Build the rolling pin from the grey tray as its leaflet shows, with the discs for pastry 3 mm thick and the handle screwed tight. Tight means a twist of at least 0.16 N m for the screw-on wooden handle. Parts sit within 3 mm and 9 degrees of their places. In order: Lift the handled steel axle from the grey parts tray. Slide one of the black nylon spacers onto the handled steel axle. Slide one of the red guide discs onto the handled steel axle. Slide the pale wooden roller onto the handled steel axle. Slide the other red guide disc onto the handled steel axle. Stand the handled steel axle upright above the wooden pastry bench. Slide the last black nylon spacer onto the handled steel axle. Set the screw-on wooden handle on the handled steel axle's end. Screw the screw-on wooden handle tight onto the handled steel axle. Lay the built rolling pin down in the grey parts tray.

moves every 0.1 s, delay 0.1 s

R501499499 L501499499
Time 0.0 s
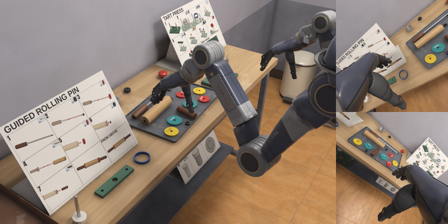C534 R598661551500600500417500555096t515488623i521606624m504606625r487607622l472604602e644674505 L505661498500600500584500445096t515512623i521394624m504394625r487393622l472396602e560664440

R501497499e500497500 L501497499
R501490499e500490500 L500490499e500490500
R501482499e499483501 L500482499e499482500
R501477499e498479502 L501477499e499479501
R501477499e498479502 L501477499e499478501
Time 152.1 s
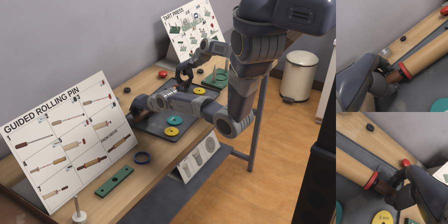C534 R517715622501600500419501559021t515527624i523563625m506564625r490543556l478541551e574647542 L475717564486595528569529434019t515471624i521437626m505438625r488440621l472441608e548658473

R502498499500500500500
hold
Rt502531488i498483494m500488495 Lt500473490r500504499
R501499499501500501500t501516496i500492498m500494498 Lt500486497i499509498m500503499r500502499l500501500
R501499499502500502500t500499500i500501500m499500500 L500499499499499499500t500501500i500499500m500499500r500499500l500499500
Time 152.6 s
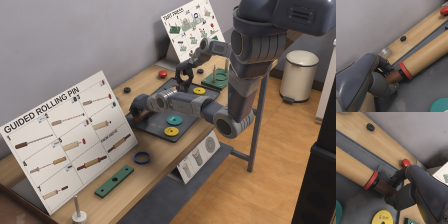C534 R517715622501600499419501559021t515527624i523563625m506564625r490543556l478541551e574647542 L475717564486595528569529434019t515471624i521437626m505438625r488440621l472441608e548658473

R502499499503500504500t500498500i500501500m500501500 L500499499497499496500t500501500i500498500m500498500r500498500l500498500
R502500498505500506500t500498500i499503500m500503500 L500499500495500493500t500502500i500497500m500497500r500497500l500497500
R502500498506500508500t500497500i499503500m500504500 L499499500494500492500t500503500i500496500m500496500r500496500l500496500
R502500497506500509500t500492500i500508500m500508500r500498502l500499502 L499498501494500492500t500507499i500492499m500491500r500490500l500490501
R502500498507500509500i501508500m500508500r500499504l500499503 L499498500493500491500t500509499i500491499m500490500r500490500l500488501
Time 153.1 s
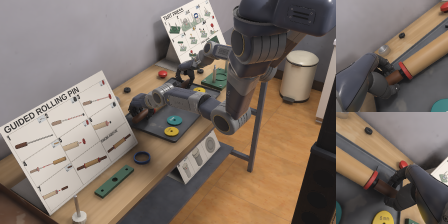C534 R517715622492599507420489559028t515524625i523567625m506567625r490543556l478541551e579650538 L474717564495598521572519433026t515475625i521433626m505435625r488437621l472438609e545657477

R502500498507500509500t500496500i501506500r500497505l501497504 L499499500493500491500t500506500i500494500r500491500l500488500
R502500498506500508500r500499506l501499505 L500500501494500492500t500502500
R503499498506500508500t500501500r500500504e513506496 L499499501494500492500
R502499498504500506500r500501503l500500503 L499499500496500494500t500499500r500499500
Rr500500502 L500499499498500498500
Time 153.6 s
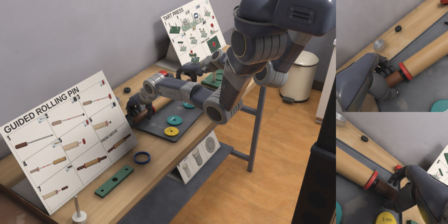C534 R518715622476595518423470557042t515518625i523575626m506575625r490540563l479539557e588655534 L474717565511599509573498432042t515482624i521425626m505425625r487425621l473423609e540653485

Rr500500502l500500502
hold
Rr500500501
L501499499
hold
R500499498
hold
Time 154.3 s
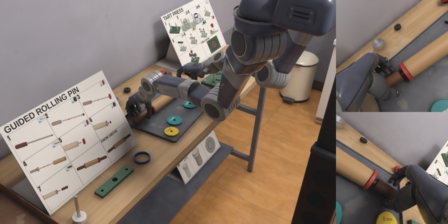C534 R518715622474595519424467556042t515518625i523575626m506575625r490541566l479539560e589656534 L474717565513599508573496432042t515482624i521425626m505425625r487425621l472423609e539652486

hold
Rt500502500i500499500m500499500 L501499499i500502500m499501500l500501500
Rt500506500i500495500m500495500 L502496499498500502500t500495500i500506500m499505500r500504500l500506500
L503493500496500503500m500505500
Rt500506500i500495500m500495500 Li500506500m500505500r500504500l500506500
Rt500505500i500495500m500495500 Lt500497500i500506500m500505500r500504500l500505500
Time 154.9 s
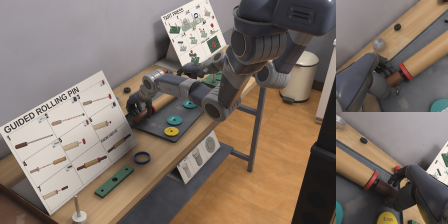C534 R518715622474595519424467556033t515523625i523571626m506571625r490541566l479539560e589656534 L475716564510599504573495432034t515478624i521430626m504429625r487428621l473427609e540652486

Rt500505500i500495500m500495500 L501499499t500497500i500506500m500505500r500504500l500505500
Rt500506500i500494500m500495500 Lt500496500i500506500m500505500r500504500l500505500
Rt500502500i500499500m501500500 Lt500499500i500501499m500505500r500504500l500505500
R500499499500499500500t501513496i499494498m500495498r500500499l500500499 Lt500501500m500505500r500504500l500505500
Rt502526491i499489496m500489495r500500497l501500497 L501499499500500501500m500502500r500504500l500505500
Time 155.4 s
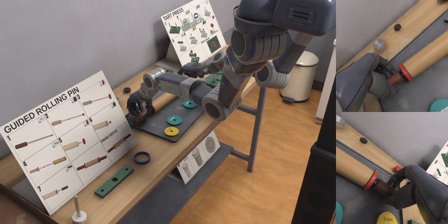C534 R518715622474595519424467556025t515526625i524566626m506566626r490541566l479539560e589656534 L475715565510599504573495432025t515476624i521435626m504436625r488433621l473435609e540652486

R500499499499500499500t503533486i498484494m499485493 L501499499501500502500t501487497i499509498m500502499r500508500
R500498499497500496500i498483494m499485493r500500497l501501497 L502499498503500504500t502474492i499515496m500504497
R499498499496500493500m499484493r500500497l501500497 L502499497505500506500t503466488i499519494m501508496
R498498500493500490500l500500498 L502500497508500509500t503468488r501505498
R498498500491500488500t504532487m499485494r500500497l500500498 L502500498510500512500t503470489i499520493r501506498
